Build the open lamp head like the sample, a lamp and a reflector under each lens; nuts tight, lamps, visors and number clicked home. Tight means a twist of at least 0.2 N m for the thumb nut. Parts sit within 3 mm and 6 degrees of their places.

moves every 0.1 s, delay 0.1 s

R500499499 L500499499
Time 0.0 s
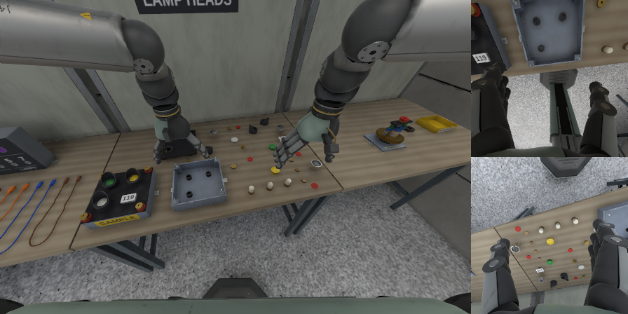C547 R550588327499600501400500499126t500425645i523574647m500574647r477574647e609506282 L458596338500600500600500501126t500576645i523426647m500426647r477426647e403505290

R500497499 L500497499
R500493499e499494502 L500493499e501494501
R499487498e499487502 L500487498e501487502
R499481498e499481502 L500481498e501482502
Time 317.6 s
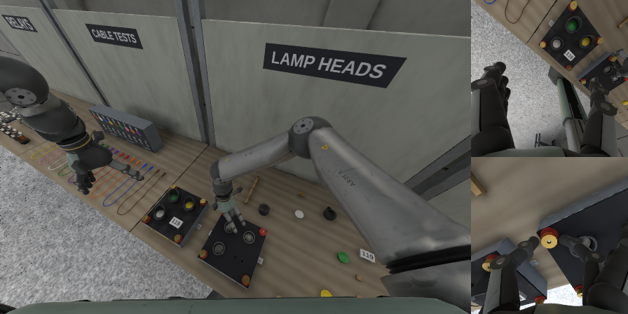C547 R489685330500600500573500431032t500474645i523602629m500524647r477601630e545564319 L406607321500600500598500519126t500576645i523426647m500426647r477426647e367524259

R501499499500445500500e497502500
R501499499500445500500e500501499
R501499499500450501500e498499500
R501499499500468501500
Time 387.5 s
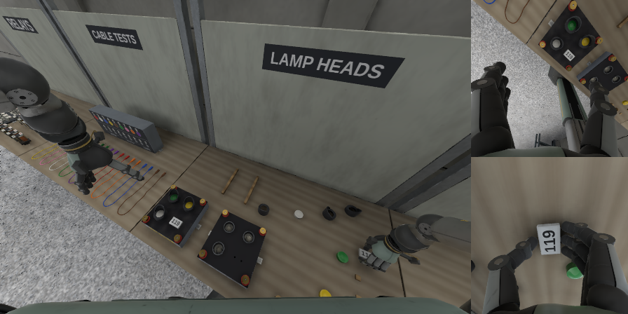C547 R643700289500600500455500411034t500473645i523526646m500525646r477525646e645567245 L405608321500600500598500519126t500576645i523426647m500426647r477426647e366524260

Rt500505500i500495500m500495500r500495500
Rt500500499i500495500m500500501r500498500
Rt500506498i500498499m500498499r500498499
Rt500513496i500496498m500495498r500495498
Rt500518494i500494498m500492497r500492498
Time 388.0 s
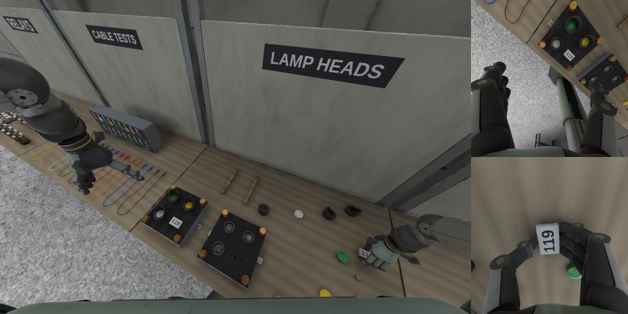C547 R643700289500600500455500411031t500474645i523523647m500523647r477523647e645567245 L405608321500600500598500519126t500576645i523426647m500426647r477426647e366524260

R500496499i500493498r500492498
R499490499i500492498m500491498
R498483499i500491498r500491498
R493480499
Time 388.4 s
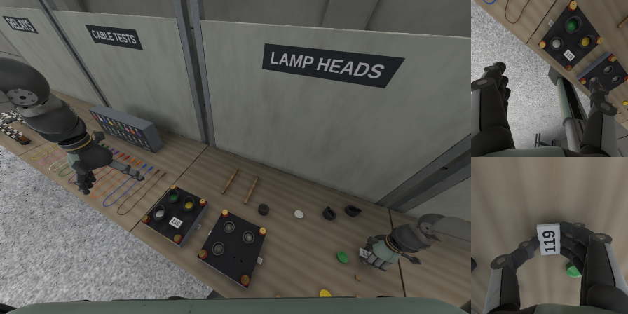C547 R643697289500600500455500411029t500476644i523523646m500523646r477523646e646565242 L405608321500600500598500519126t500576645i523426647m500426647r477426647e366524260

R476483499
R458489497
R449493497
R446494498
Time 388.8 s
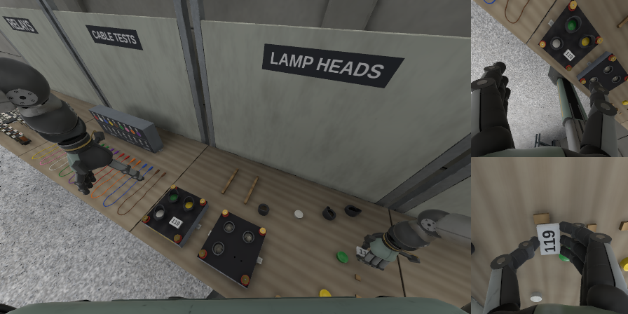C547 R630691289500600500455500411029t500476644i523523646m500523647r477523647e646565241 L405608321500600500598500519126t500576645i523426647m500426647r477426647e366524260

R448494498
R448494497
R447494496
R448495497e494508531
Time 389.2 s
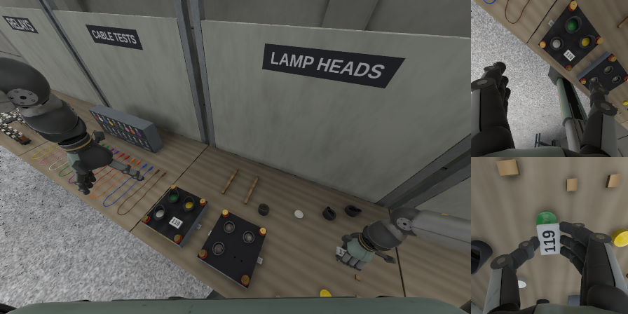C547 R608689288500600500455500411029t500476644i523523646m500523647r477523647e645567248 L405608321500600500598500519126t500576645i523426647m500426647r477426647e366524260

R447494497e489510538
R448494498e487511541
R447494497
R448494497
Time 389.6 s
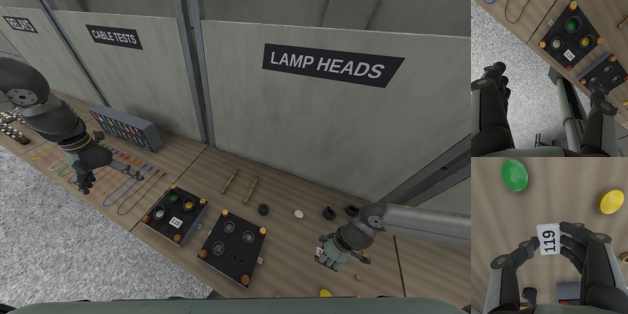C547 R587687288500600500455500411029t500476644i523523646m500523647r477523647e642570261 L405607321500600500598500519126t500576645i523426647m500426647r477426647e367524260

R448494497
R448495498
R448495497e459515552
R448494497e453514550
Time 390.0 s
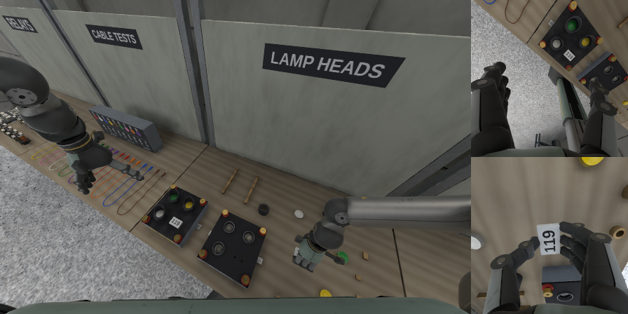C547 R564685287500600500455500411029t500476644i523523646m500523647r477523647e630578281 L405607321500600500598500519126t500576645i523426647m500426647r477426647e367524260

R449494498e449513545
R448495498e445512541
R449495497e442509537
R449494497e436498536
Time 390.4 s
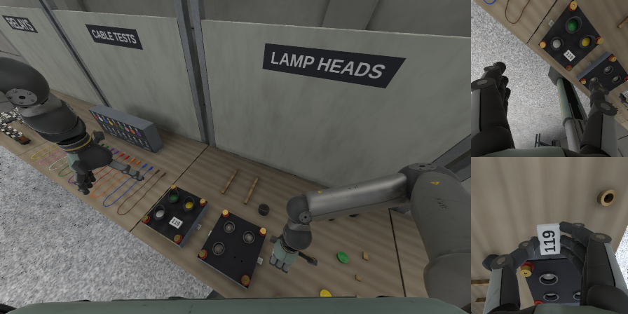C547 R539682286500600500455500411029t500476644i523523646m500523647r477523647e602585305 L405608321500600500598500519126t500576645i523426647m500426647r477426647e367524259

R448494497e432488534
R449494498e433487525
R449495498e434486518
R452496498e440488511
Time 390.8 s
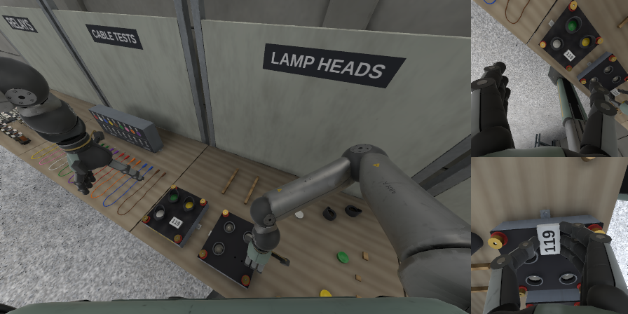C547 R516680285500600500455500411029t500476644i523523646m500523647r477523647e573579317 L405608321500600500598500519126t500576645i523426647m500426647r477426647e367524259

R467504498e460498503
R484511498
R496509498
R500503499
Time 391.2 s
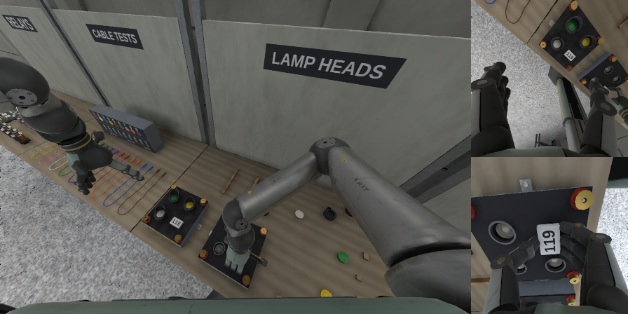C547 R504682285500600500455500411029t500476644i523523646m500523647r477523647e563580318 L406608321500600500598500519126t500576645i523426647m500426647r477426647e368524260

hold
hold
R500502497
R501504496
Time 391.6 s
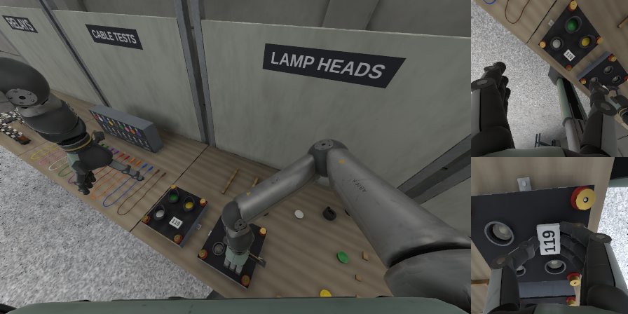C547 R503683285499600500455499411029t500476644i523523646m500523647r477523647e561581317 L405608321500600500598500519126t500576645i523426647m500426647r477426647e367524260

R502504496
R503503497
R502502498
hold
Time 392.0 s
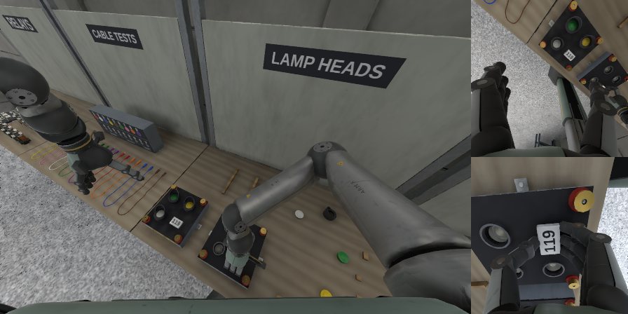C547 R504685284499600500455499411029t500476644i523523646m500523647r477523647e562582317 L405608321500600500598500519126t500576645i523426647m500426647r477426647e367524260

hold
hold
hold
R502499498
R503500498
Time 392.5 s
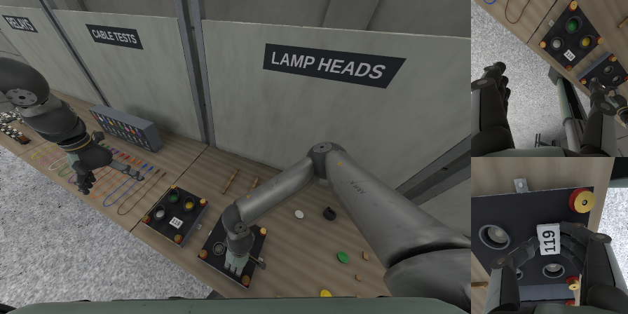C547 R503685284499600500455499411029t500476644i523523646m500523647r477523647e562582317 L405608321500600500598500519126t500576645i523426647m500426647r477426647e367524260

R503500499
hold
hold
hold
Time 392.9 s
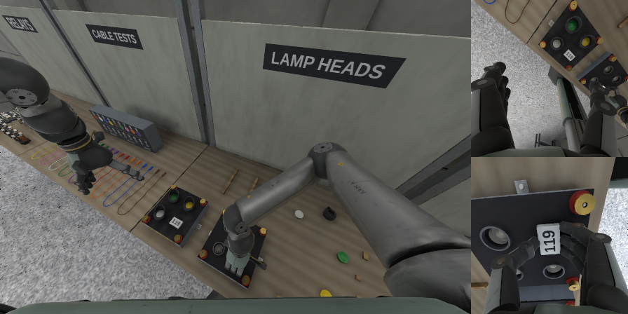C547 R504685284499600500455499411029t500476644i523523646m500523647r477523647e562582317 L405608321500600500598500519126t500576645i523426647m500426647r477426647e367524260

hold
R500500499
R500502499
R501504499t500515495i500491497m500492498r500490497
R501503499
hold
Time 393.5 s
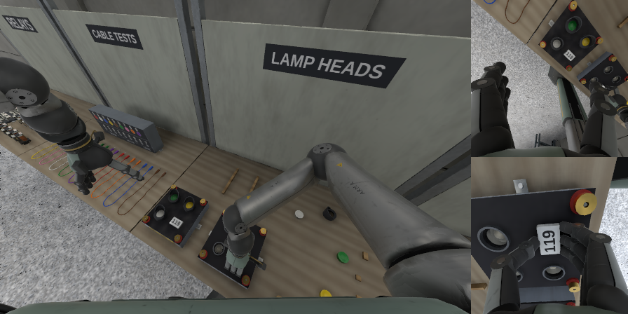C547 R504687284499600500455499411029t500476644i523523646m500523647r477523647e562583317 L405608321500600500598500519126t500576645i523426647m500426647r477426647e367524260

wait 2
Rt500511497i500493498m500494499r500493498
Rt500504499i500498499m500498499r500498499
Rt500499500i500501500m500501500r500501500
hold
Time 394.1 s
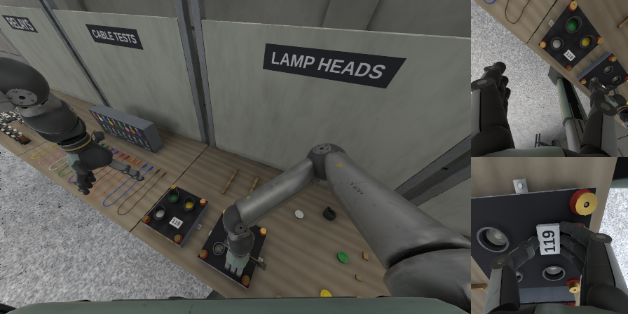C547 R504687284499600500455499411030t500475645i523523646m500523647r477523647e562583317 L405608321500600500598500519126t500576645i523426647m500426647r477426647e367524260

Ri500501500m500501500r500501500
Rt500499500i500501500m500501500r500501500
Rt500497500i500503500m500503500r500503500
Rt500493500i500506500m500507500r500507500
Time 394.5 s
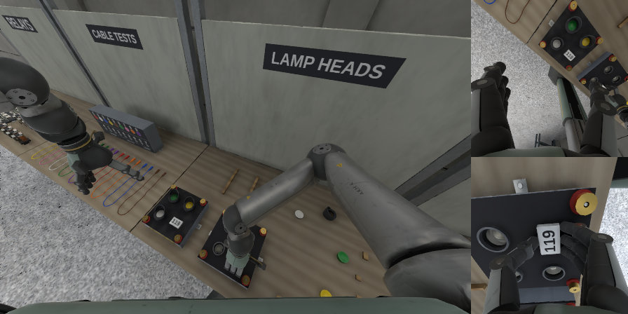C547 R504687284499600500455499411033t500474645i523525646m500525647r477525647e562583317 L405608321500600500598500519126t500576645i523426647m500426647r477426647e367524260

Rt500490500i500509500m500509500r500509500
Rt500488500i500511500m500511500r500511500
Rt500489500i500510500m500510500r500510500
Ri500507500
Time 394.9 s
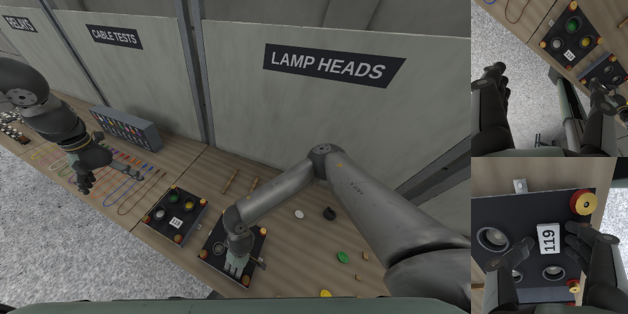C547 R504687284499600500455499411053t500464645i523534646m500535647r477535647e562583317 L405608321500600500598500519126t500576645i523426647m500426647r477426647e367524260

hold
Ri500502500
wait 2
R501498499
R501493499
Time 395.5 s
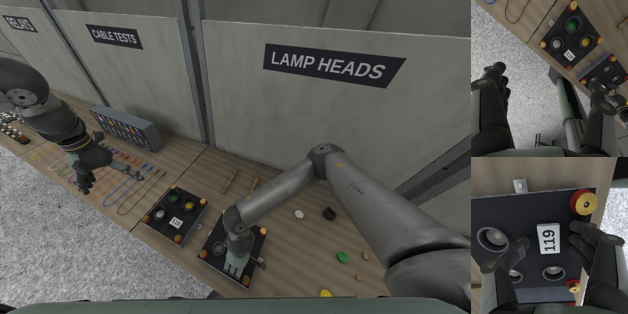C547 R504687284499600500455499411063t500459645i523540646m500540647r477540647e562583317 L405608321500600500598500519126t500576645i523426647m500426647r477426647e367524260

R502488500
R504489505
R507493511
R509497515
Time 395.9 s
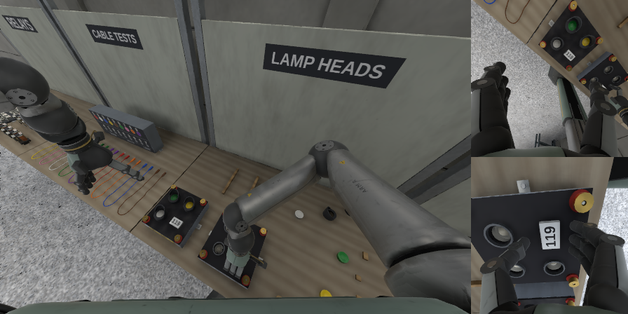C547 R505683286499600500455499411064t500458645i523540646m500540647r477540647e564580318 L405608321500600500598500519126t500576645i523426647m500426647r477426647e367524260

R510499517
R508502514
R506505509
R503507503
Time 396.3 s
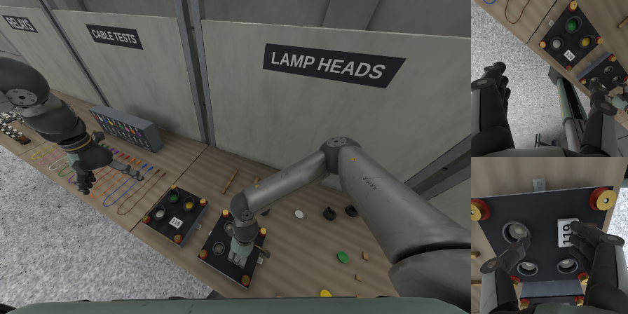C547 R508683292499600500455499411064t500458645i523540646m500540647r477540647e569579317 L405608321500600500598500519126t500576645i523426647m500426647r477426647e367524259

R501508500
R501509499
R501512499
R501514499i500502501m500502501
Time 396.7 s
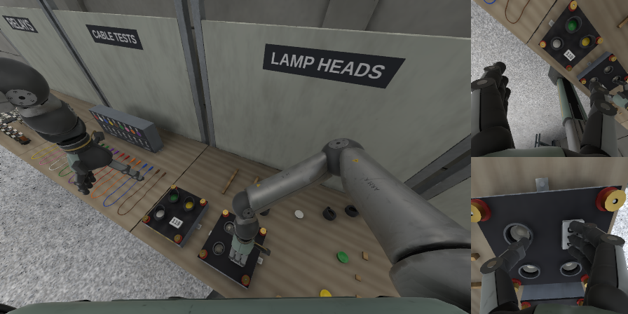C547 R508685293498600498455498411062t500458645i523538646m500538646r477538646e571580318 L405608321500600500598500519126t500576645i523426647m500426647r477426647e367524260

R501517500m500503501r500503501
R502517500503501498500i500504502
Rm500505502r500505502
hold
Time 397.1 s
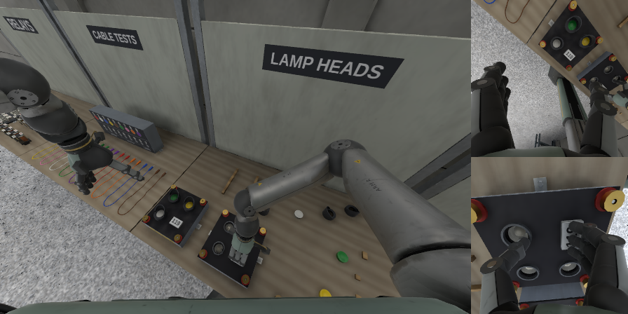C546 R508685294497600496456495411062t500458645i523538645m500538645r477538645e571580318 L405608321500600500598500519126t500576645i523426647m500426647r477426647e367524261

Ri500505503m500505503r500506503
R501514499i500505503m500506503
R501506499i500505503r500506503
R501495499i500505503e486494503
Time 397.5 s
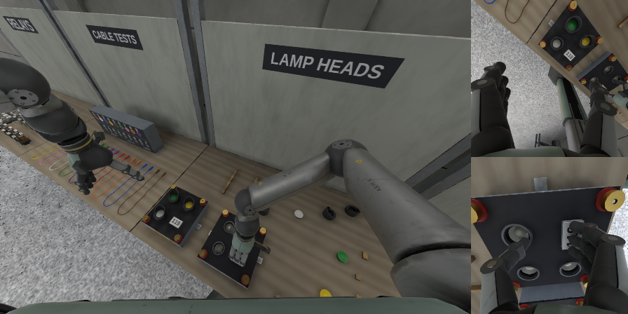C546 R508685294497600495456495411063t500458645i523539646m500539646r477538646e572580318 L405608321500600500598500519126t500576645i523426647m500426647r477426647e367524261

R502480498i500505502m500505502r500505502
R505468500i500501500m500501500r500501500
R520474509i500497499m500497499r500497499
R537487517i500496498r500496498
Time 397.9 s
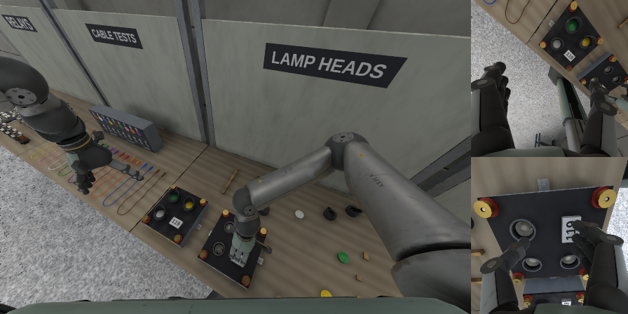C547 R510676294499600499455499411068t500458645i523544648m500544648r477544648e575572318 L405608321500600500598500519126t500576645i523426647m500426647r477426647e368524259

R545499523m500497499
R547505525
R545507524
R544506524e539492483
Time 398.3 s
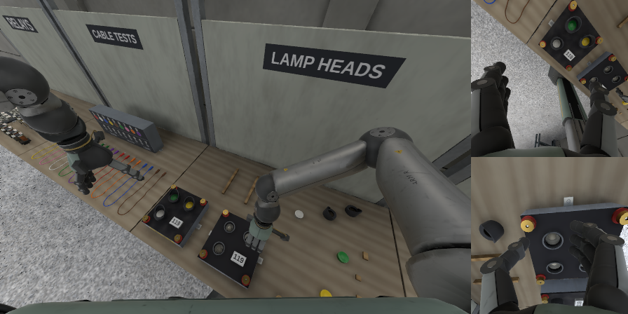C547 R528676304499600500455499411064t500458645i523540647m500540647r477540646e595568312 L405607321500600500598500519126t500576645i523426647m500426647r477426647e367524259

R544506524e538490482
R544506523
R546507525
R546507525
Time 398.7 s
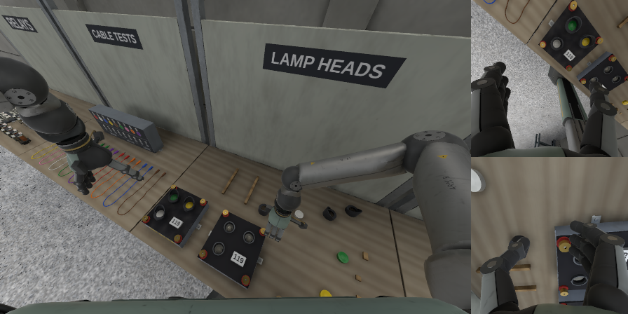C547 R546678314499600500455500411064t500458645i523540647m500540647r477540646e608566306 L405608321500600500598500519126t500576645i523426647m500426647r477426647e367524259

R545507524
R544506524
R544506525e518505483
R543507524
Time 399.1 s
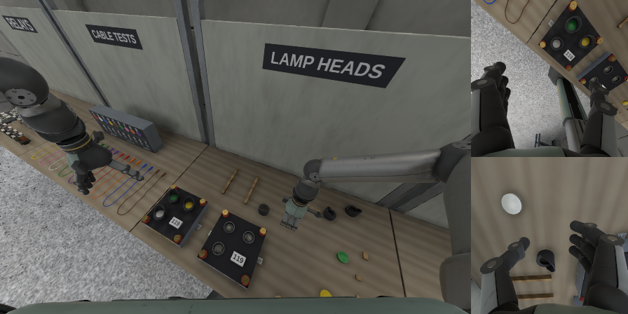C547 R565681325499600500455500411064t500458645i523540647m500540647r477540646e618565297 L405607321500600500598500519126t500576645i523426647m500426647r477426647e366524259

R539510520
R530512516
R518515509
R507516503
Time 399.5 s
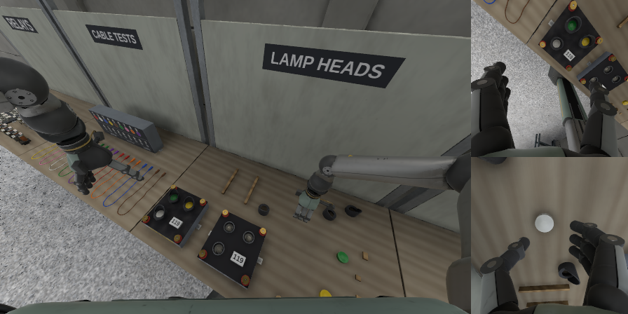C547 R583686335499600500455500411064t500458645i523540647m500540647r477540646e622568293 L405608321500600500598500519126t500576645i523426647m500426647r477426647e366524259

R501516500
R499514498
R499508499
hold
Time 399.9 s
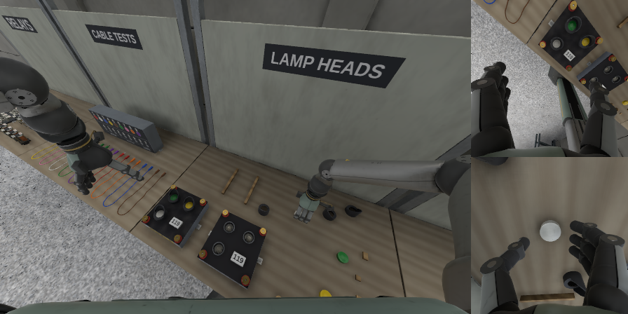C547 R583693335500600500455500411064t500458645i523540647m500540647r477540646e621571294 L405608321500600500598500519126t500576645i523426647m500426647r477426647e367524259

R501500499
hold
Rt500502500i500498500m500498500r500498500
R499502499t500505500i500495500m500495500r500495500
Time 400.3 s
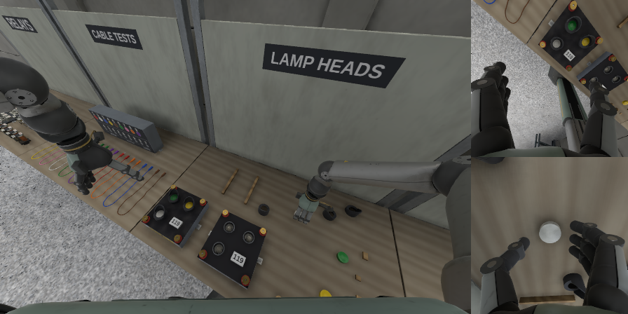C547 R584694335500600500455500411064t500458645i523540647m500540647r477540646e621571294 L405608321500600500598500519126t500576645i523426647m500426647r477426647e367524259

R499506499
R499511499t500505500i500495500m500495500r500495500
R499514499t500505500i500495500m500495500r500495500
R499512499t500502500i500499500m500499500r500499500
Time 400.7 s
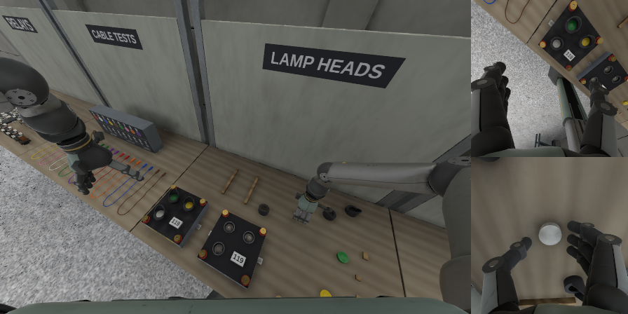C547 R583696335500600500455500411055t500462645i523535647m500536647r477535646e620573294 L405608321500600500598500519126t500576645i523426647m500426647r477426647e367524259

R500507499t500506499i500497500m500497499r500497500
R501503498t500502500m500498500
Rt500504500m500497500
R500500499t500500501i500499500m500499500r500499500
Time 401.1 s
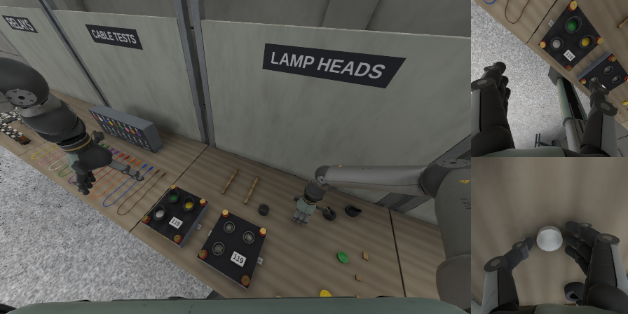C547 R583700335500600500455500411047t500467645i523532647m500532647r477532647e619575295 L405608321500600500598500519126t500576645i523426647m500426647r477426647e367524259

hold
Rt500499500
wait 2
R499499499
hold
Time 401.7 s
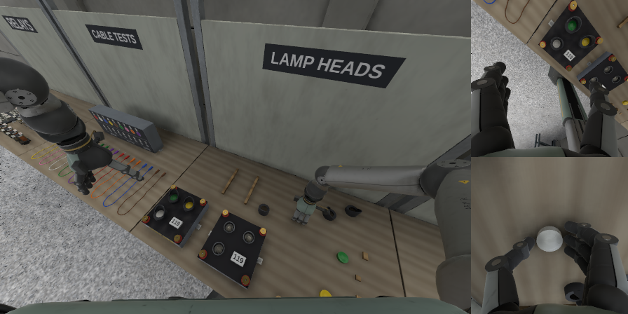C547 R583700335500600500455500411047t500467645i523532647m500531647r477532647e618576295 L405608321500600500598500519126t500576645i523426647m500426647r477426647e367524259

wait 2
Rt500504500i500496500m500497500r500497500
Rt500505500i500495500m500495500r500495500
Rt500505500i500495500r500495500
Rt500505500i500495500m500495500r500495500
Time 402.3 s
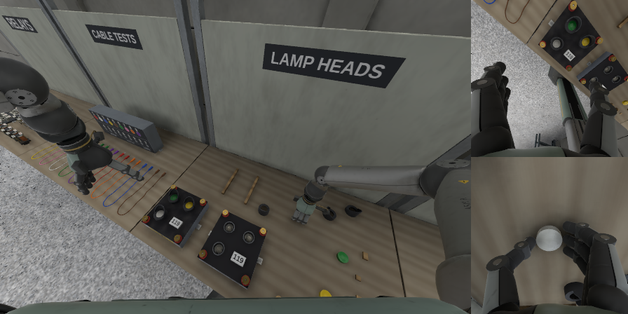C547 R583700335500600500455500411041t500470645i523528647m500528647r477529647e618576295 L405608321500600500598500519126t500576645i523426647m500426647r477426647e367524259

Rt500501500i500495500m500499500r500495500
Ri500495500r500495500
Ri500495500r500495500
Ri500495500r500495500
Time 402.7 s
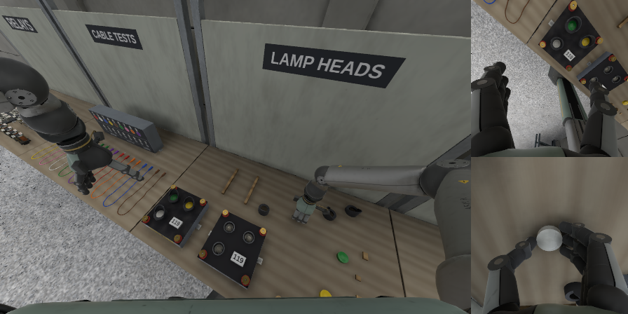C547 R583700335500600500455500411040t500471645i523522647m500528647r477522647e618576295 L405608321500600500598500519126t500576645i523426647m500426647r477426647e367524259

Ri500495500r500495500
Ri500495500r500495500
Ri500495500r500495500
Ri500495500r500495500
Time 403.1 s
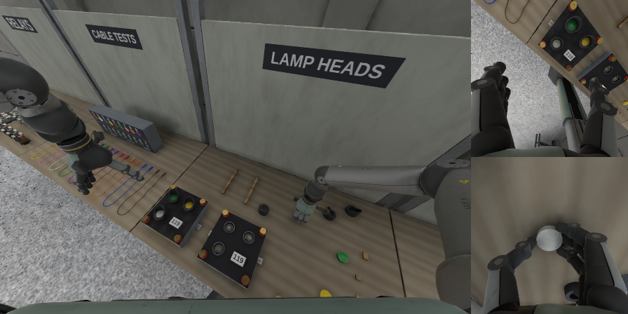C547 R583700335500600500455500411040t500470645i523517647m500528647r477517647e618576295 L405608321500600500598500519126t500576645i523426647m500426647r477426647e367524259

Ri500499500r500495500
Ri500501500r500495500
Ri500498500r500499500
Rt500506498i500495498m500497499r500499499
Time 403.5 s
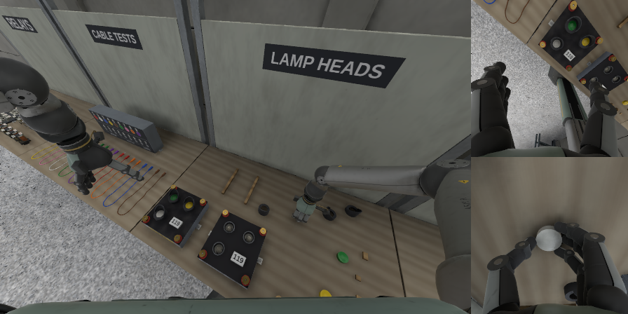C547 R583700335500600500455500411040t500470645i523517647m500528647r477513647e618576295 L405608321500600500598500519126t500576645i523426647m500426647r477426647e367524259

Rt500509498i500493498m500496499r500497498
Ri500495498m500496499
R500496499
R500490499
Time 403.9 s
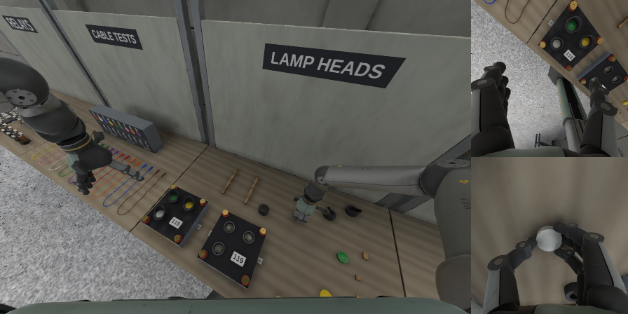C547 R583700335500600500455500411038t500471645i523515647m500527646r477513646e619575295 L405608321500600500598500519126t500576645i523426647m500426647r477426647e367524259

R500478499t500508498m500496499
R498465498i500495498r500496499e507478498
R488462494500499500500t500509498e504480500
R472470486500498500500m500495499e498487504
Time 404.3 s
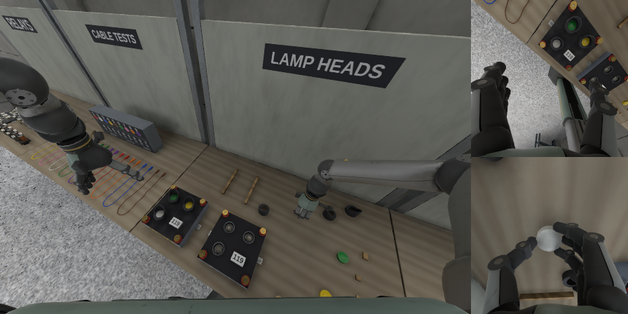C547 R582689335500600501455500411038t500471645i523515647m500527646r477513646e621570294 L405608321500600500598500519126t500576645i523426647m500426647r477426647e366524259

R458479481500497500500t500510497i500494498r500495498
R452486480500496500500t500511497
R452490479499496500500
R451491478499496500500m500494499
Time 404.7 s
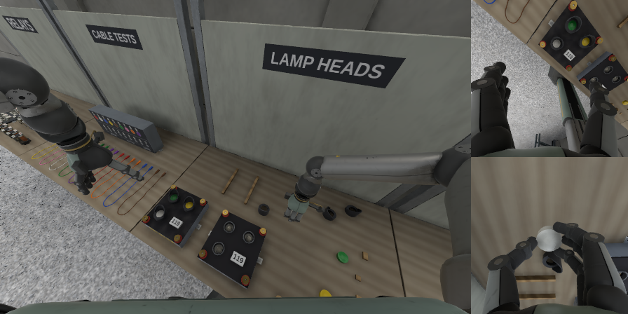C547 R564681327499600501459500409037t500472645i523515647m500527646r477513646e619567297 L405608321500600500598500519126t500576645i523426647m500426647r477426647e367524260

R452491479500497500500e469501523
R453491478500497500500
R452490478500496500500
R452491478500496500500
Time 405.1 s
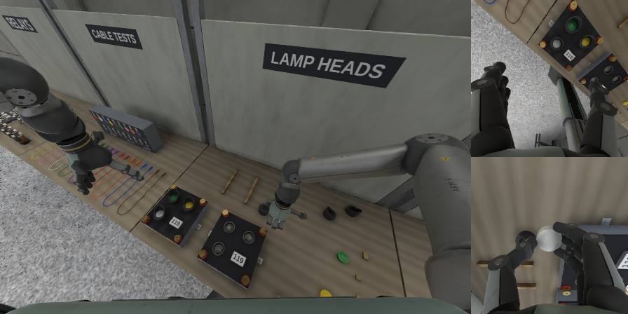C547 R542677318500600500464500407037t500472645i523515647m500527646r477513646e606567306 L405608321500600500598500519126t500576645i523426647m500426647r477426647e367524259

R452491479500496500500
R451491479500496501500
R452491479500496501500e453502515
R453491479500497500500e448501513
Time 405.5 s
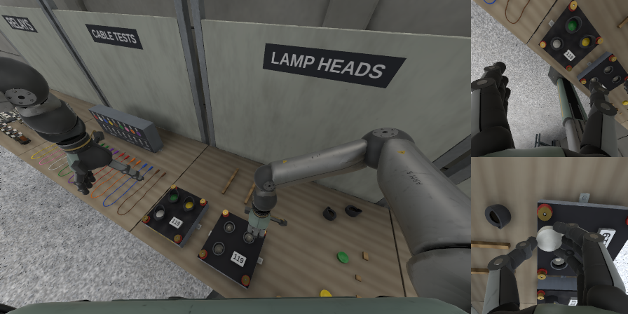C547 R518673308499600500471500404037t500472645i523515646m500527646r477513646e583570316 L405608321500600500598500519126t500576645i523426647m500426647r477426647e367524259

R453491479500497500500e447499510
R453491479500496500500e444489508
R452491479500496501500e442487504
R452492479500496500500e445496499
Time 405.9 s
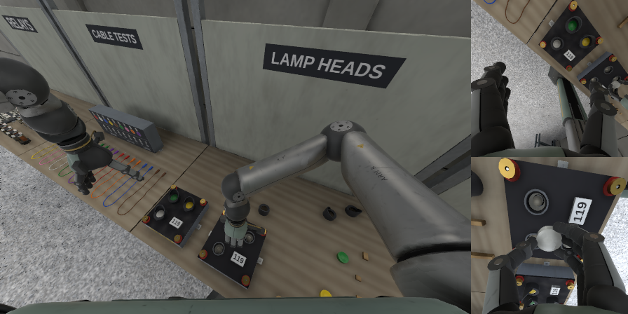C547 R499670300500600500475500403037t500472645i523515647m500527646r477513646e565568320 L405608321500600500598500519126t500576645i523426647m500426647r477426647e367524259

R460501482500497500500e457507496
R473517487500498501500e469516494
R488528493
R496529497
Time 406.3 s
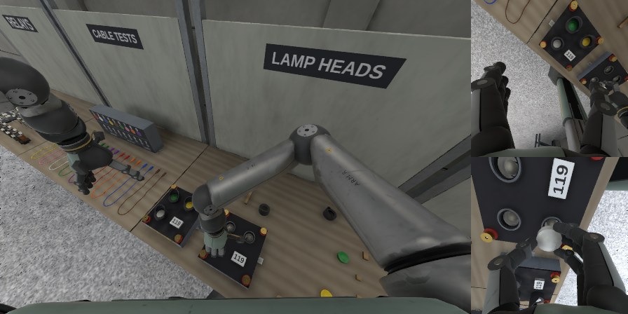C547 R484674294500600500479500402037t500472645i523515647m500527646r477513646e547569319 L406608321500600500598500519126t500576645i523426647m500426647r477426647e368524260

R501521499
hold
R501501499
hold
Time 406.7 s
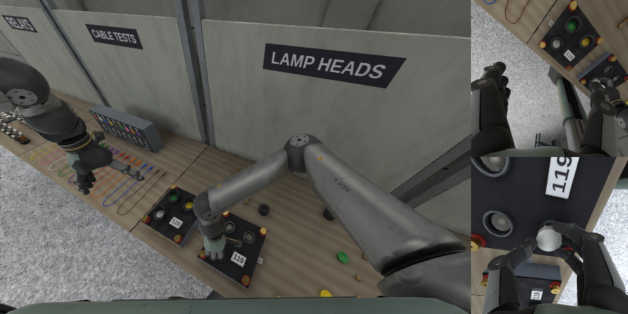C547 R483681294499600500479500402037t500472645i523515646m500527646r477513646e544575317 L406608321500600500598500519126t500576645i523426647m500426647r477426647e367524259

hold
hold
hold
R502499499
hold
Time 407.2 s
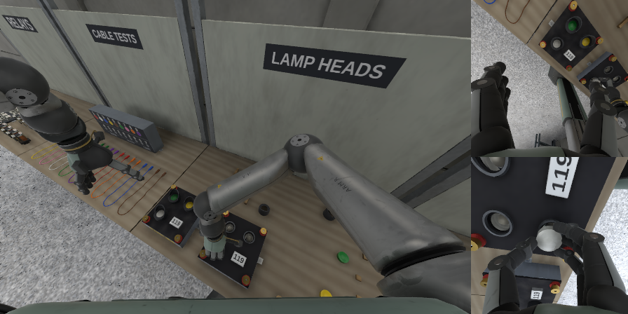C547 R483681294499600500479500402037t500472645i523515646m500527646r477513646e544575317 L406608321500600500598500519126t500576645i523426647m500426647r477426647e367524260

hold
hold
R501502497
R501505496
R501505497
